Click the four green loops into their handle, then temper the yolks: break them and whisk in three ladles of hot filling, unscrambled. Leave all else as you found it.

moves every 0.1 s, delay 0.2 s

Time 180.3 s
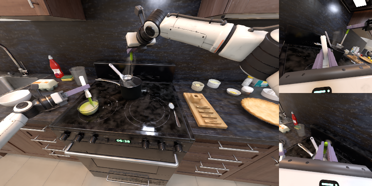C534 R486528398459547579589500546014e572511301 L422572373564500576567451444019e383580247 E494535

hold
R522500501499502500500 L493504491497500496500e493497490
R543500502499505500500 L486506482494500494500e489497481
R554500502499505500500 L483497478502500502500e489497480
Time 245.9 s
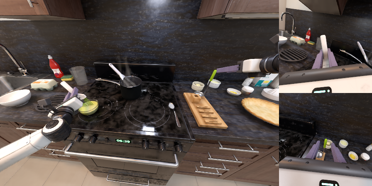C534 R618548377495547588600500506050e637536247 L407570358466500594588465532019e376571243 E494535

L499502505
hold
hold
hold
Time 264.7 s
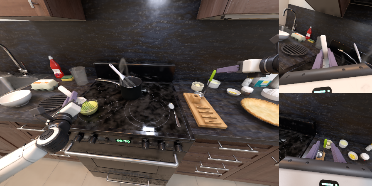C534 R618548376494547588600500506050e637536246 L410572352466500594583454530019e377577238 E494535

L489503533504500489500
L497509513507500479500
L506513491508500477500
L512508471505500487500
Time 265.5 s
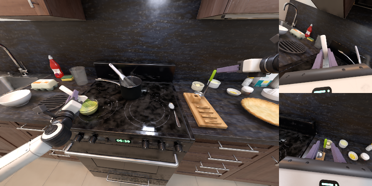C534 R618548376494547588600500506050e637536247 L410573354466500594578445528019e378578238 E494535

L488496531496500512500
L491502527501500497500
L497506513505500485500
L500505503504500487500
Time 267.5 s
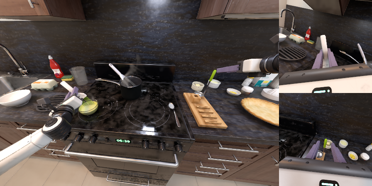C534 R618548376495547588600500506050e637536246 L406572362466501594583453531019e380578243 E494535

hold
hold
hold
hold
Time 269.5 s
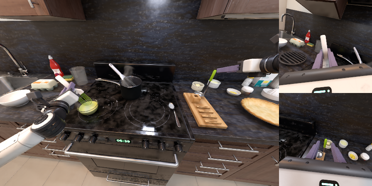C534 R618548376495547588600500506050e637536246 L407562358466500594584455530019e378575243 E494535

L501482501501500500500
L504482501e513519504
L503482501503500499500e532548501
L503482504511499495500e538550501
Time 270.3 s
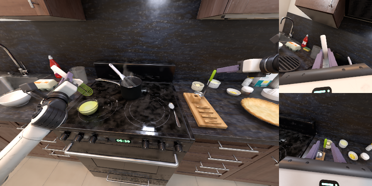C534 R618548376495547588600500506050e637536246 L411547362465483592579441519019e396594247 E494535

L516487512523506482500
L515489512521507481500
L514490513519508480500
L513491513518508478500
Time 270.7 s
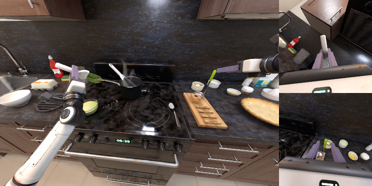C534 R618548376495547588600500506050e637536246 L417540367464460584560421489019e413602252 E494535

L512493512517508477500e527498518
L512496512515508476500e524495518
L511497512513509475500
L511499512512509474500
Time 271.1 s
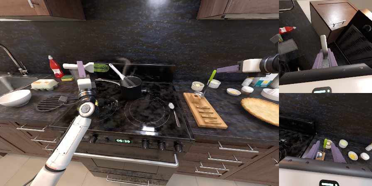C534 R618548376495547588600500506050e637536246 L423537373458451577529413460019e426602260 E494535

L510501512511508474500
L509503512510507474500
L509504512509506473500
L510506512508505472500
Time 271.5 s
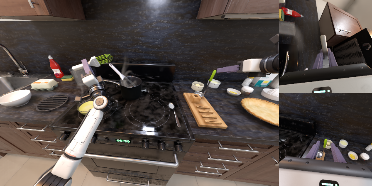C534 R618548376495547588600500506050e637536246 L427537378450455574494417445019e435600265 E494535

L510508512508505472500e527486513
L509510511507504472500e525485511
L508511510506503471500e524484511
L510512510505502471500e516482513
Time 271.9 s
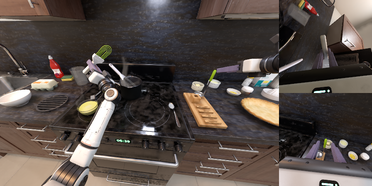C534 R618548376495547588600500506050e637536246 L432540384439470573453439436019e451592272 E494535

L510513510505501472500e505479516
L510514510504501471500e501477517
L509515509504500471500e501477516
L509514508503499475500e503481512
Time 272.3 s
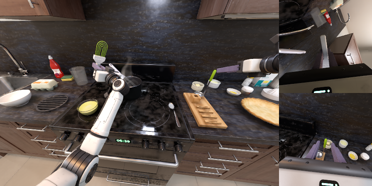C534 R618548376495547588600500506050e637536246 L436546388432492573432472433019e455583279 E494535

L507513506502499481500e502485509
L504508503501500489500e499492505
hold
hold
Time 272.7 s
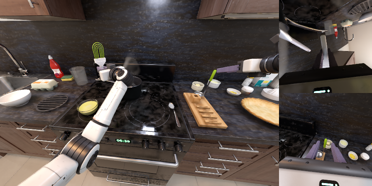C534 R618548376495547588600500506050e637536246 L439551392432512572427499431019e455577283 E494535

hold
hold
hold
hold
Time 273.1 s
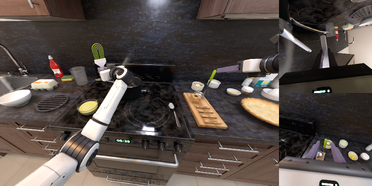C534 R618548376495547588600500506050e637536246 L440552392432513572427500432019e455577283 E494535

hold
hold
hold
hold
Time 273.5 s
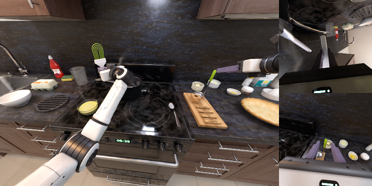C534 R618548376495547588600500506050e637536246 L439552392432513572427500432019e455577283 E494535

hold
hold
hold
hold
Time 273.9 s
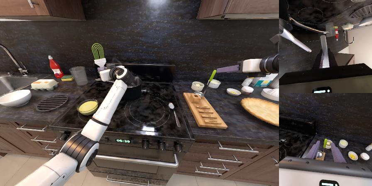C534 R618548376495547588600500506050e637536246 L439552392432513572427500432019e455577283 E494535

hold
hold
hold
hold
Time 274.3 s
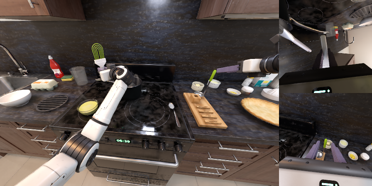C534 R618548376495547588600500506050e637536246 L439552392432513572427500432019e455577283 E494535

hold
hold
hold
hold
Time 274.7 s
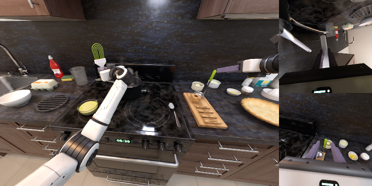C534 R618548376495547588600500506050e637536246 L439552392432513572427500432019e455577283 E494535

hold
B500500496
B500500488
L500500500 B500500478
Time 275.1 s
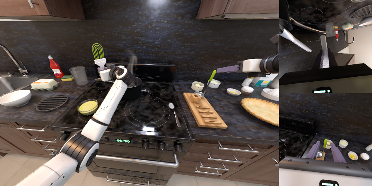C534 R618548376495547588600500506050e638536246 L439552392432513572427500432019e456577283 E494535

R501500499 L501500500 B500500467
R502500499 B500500457
L502499500 B500500449
B500500441
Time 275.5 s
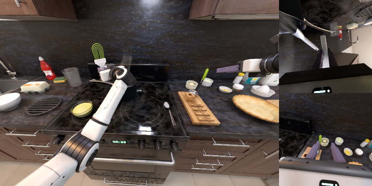C534 R618548376495547588600500506050e638536244 L440552392432513572427500432019e457577284 E494535

B500500435
R501500499 L501500500 B500500430
B500500426
L501499500 B500500423
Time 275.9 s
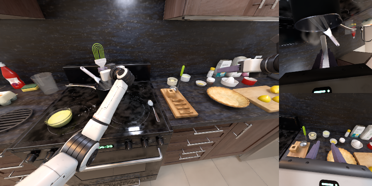C534 R619548376495547588600500506050e638537242 L440552392432513572427500432019e458577284 E494535

B500500423
B500500424
R500500500 B500500426
B500500429
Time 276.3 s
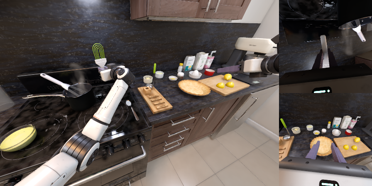C534 R619548376494547588600500506050e637537246 L440552392432513572427500431019e456576283 E494535

B500500434
B500500441
L499500500 B500500449
R499500501 B500500458
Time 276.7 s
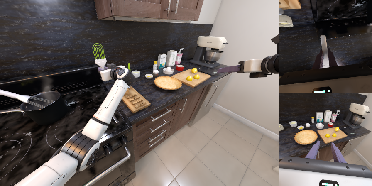C534 R619548376494547588600500506050e638537243 L440551392432513572427500431019e457576284 E494535

B500500467
R499500501 L499501500 B500500477
L498500500 B500500487
R498500501 L498500500
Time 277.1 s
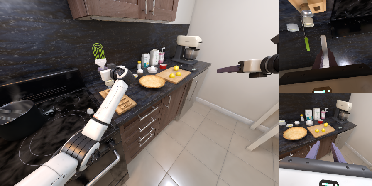C534 R619548376494547588600500506050e637537246 L440551392432513572427500432019e456576283 E494535

hold
hold
hold
hold
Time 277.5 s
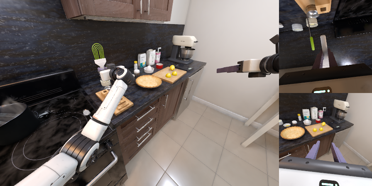C534 R618548377494547588600500506050e637536246 L439552392432513572427500432019e455577283 E494535

hold
hold
hold
hold
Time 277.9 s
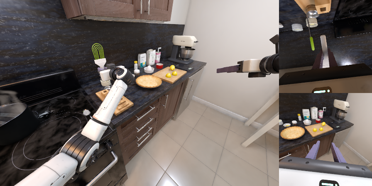C534 R618548376495547588600500506050e637536246 L439552392432513572427500432019e455577283 E494535

hold
hold
hold
hold
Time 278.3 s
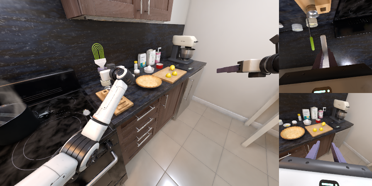C534 R618548376495547588600500506050e637536246 L439552392432513572427500432019e455577283 E494535

hold
hold
hold
hold
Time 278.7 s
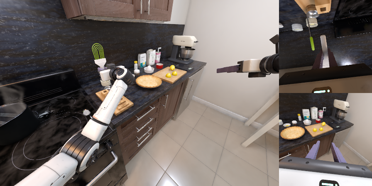C534 R618548376495547588600500506050e637536246 L440552392432513572427500432019e455577283 E494535

hold
hold
hold
hold
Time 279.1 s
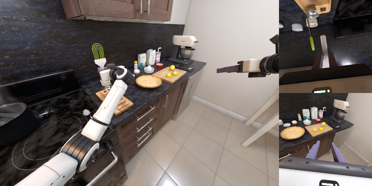C534 R618548376495547588600500506050e637536246 L440552392432513572427500432019e455577283 E494535

hold
hold
hold
hold
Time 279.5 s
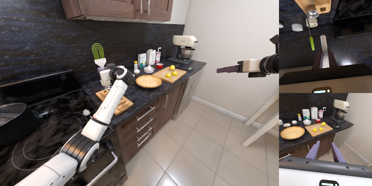C534 R618548376495547588600500506050e637536246 L440552392432513572427500432019e455577283 E494535

hold
hold
hold
hold
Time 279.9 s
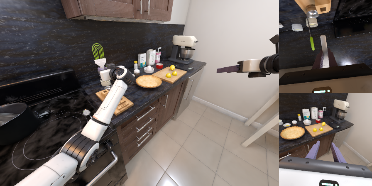C534 R618548376495547588600500506050e637536246 L440552392432513572427500432019e455577283 E494535

hold
hold
hold
hold
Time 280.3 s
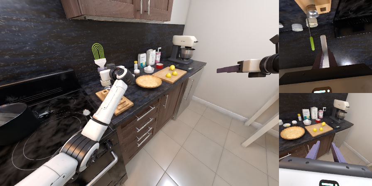C534 R618548376495547588600500506050e637536246 L440552392432513572427500432019e455577283 E494535

hold
hold
hold
hold
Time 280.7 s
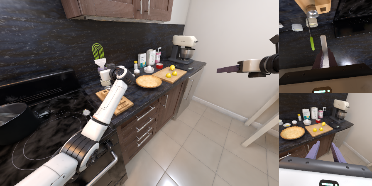C534 R618548376495547588600500506050e637536246 L439552392432513572427500432019e455577283 E494535

hold
hold
hold
hold
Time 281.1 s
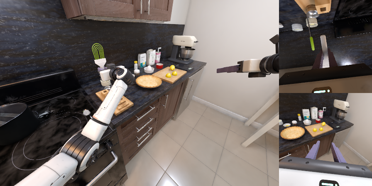C534 R618548376495547588600500506050e637536246 L439552392432513572427500432019e455577283 E494535

hold
hold
hold
hold
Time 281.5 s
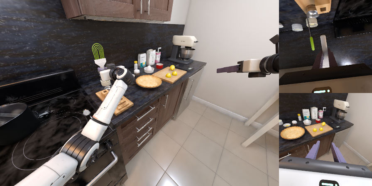C534 R618548376495547588600500506050e637536246 L440552392432513572427500432019e455577283 E494535

hold
hold
hold
hold
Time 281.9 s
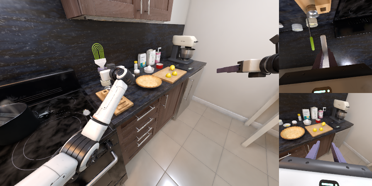C534 R618548376495547588600500506050e637536246 L440552392432513572427500432019e455577283 E494535

hold
hold
hold
hold
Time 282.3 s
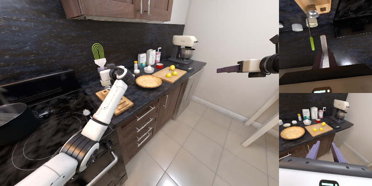C534 R618548376495547588600500506050e637536246 L440552392432513572427500432019e455577283 E494535

hold
hold
Le490497504
Le479492508
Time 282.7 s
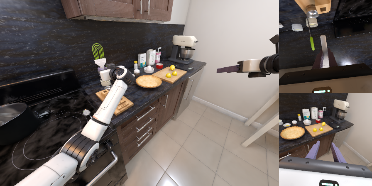C534 R618548376495547588600500506050e637536246 L440552392432513572427500432019e455577283 E494535

Le475489509
Le476486509
Le477484509
Le478482508
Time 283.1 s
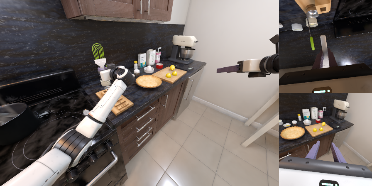C534 R618548376494547588600500506050e637536246 L440552392432513572427500432019e445572286 E494535

Le480480508
Le482479507
Le484478506
Le486478505
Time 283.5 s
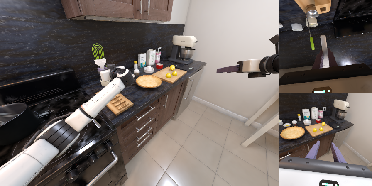C534 R618548376495547588600500506050e637536246 L440552392432512572427500432019e436564290 E494535

Le492484504
hold
hold
hold
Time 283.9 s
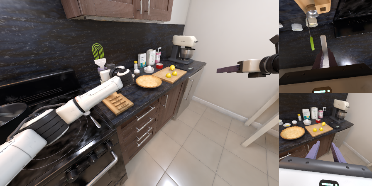C534 R618548376495547588600500506050e637536246 L439552392432513572427500432019e433557291 E494535

hold
hold
hold
hold
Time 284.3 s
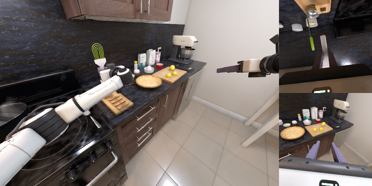C534 R618548376495547588600500506050e637536246 L439552392432513572427500432019e433557291 E494535

hold
hold
hold
hold
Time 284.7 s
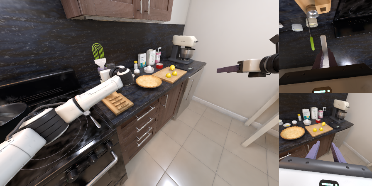C534 R618548376495547588600500506050e637536246 L439552392432513572427500432019e433558291 E494535

hold
hold
hold
hold
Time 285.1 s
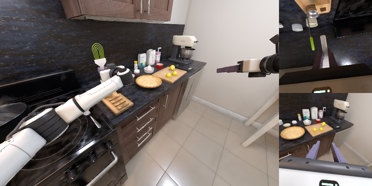C534 R618548376495547588600500506050e637536246 L440552392432513572427500432019e433558291 E494535

hold
hold
hold
L497515499500499500500e500512496
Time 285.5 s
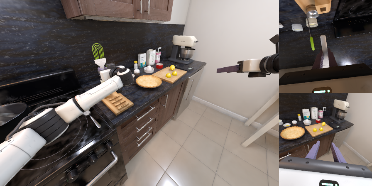C534 R618548376495547588600500506050e637536246 L440552392432513572427500432019e433558291 E494535

L493530498e502526493
L491538499500498500500e504532489
L490537499500498500500e507531489
L494530499e506525490
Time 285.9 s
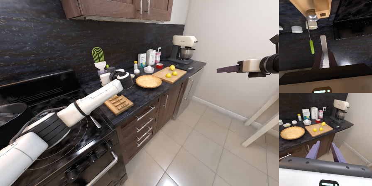C534 R618548376495547588600500506050e637536246 L437560391431513572428500431019e434567289 E494535

L497522499e505518492
L499516500e505512494
L500512500e504509495
L500510500e504508496
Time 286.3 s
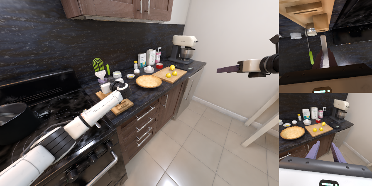C534 R618548376495547588600500506050e637536246 L435571391430513571429500430019e436574285 E494535

L500509500e504507496
L500505500
hold
hold
